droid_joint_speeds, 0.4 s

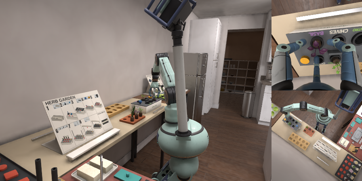R joints 69 44 71 8 63 -111, 205 -574 121, -1 0 -100, 79 62 -1, 65, tips 0 -41 147, 35 20 147, -36 20 147. Torso joints 275. Base. Camera -86 1150 517, 27 -94 -19, -96 -28 3

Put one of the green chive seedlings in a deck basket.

[0.00, -0.05, -0.03, -0.01, 0.08, 0.01, 0.66, 0.000, 0.029, 0.000, -0.012, -0.008, 0.000, 0.027, -0.014, 0.001, 0.000, 0.000, 0.000, 0.000]
